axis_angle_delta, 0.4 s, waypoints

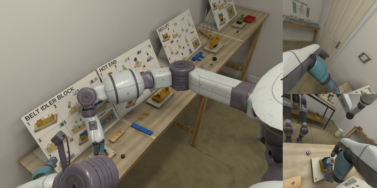R 759 -31 70, 1 1 -100, -62 78 0, 22, tips 24 29 133, 25 88 135, 8 54 93. L 698 343 424, 66 -44 -62, -42 -89 19, 119, tips 21 14 152, 30 -130 154, 6 -130 154. Base. Camera 294 543 1017, 31 -69 -65, -91 -41 0

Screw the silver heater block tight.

right position: -0.3 0.1 0.1; rotation: -0.02 0.01 1.00 43.2; gripper: 1.5; thumb: 0.0 0.5 0.0; index: 0.0 -0.6 0.0; middle: 0.0 0.0 -0.1
left position: 0.0 0.1 0.0; rotation: 0.36 -0.53 0.76 0.1
base: 0.0 -0.1 0.0
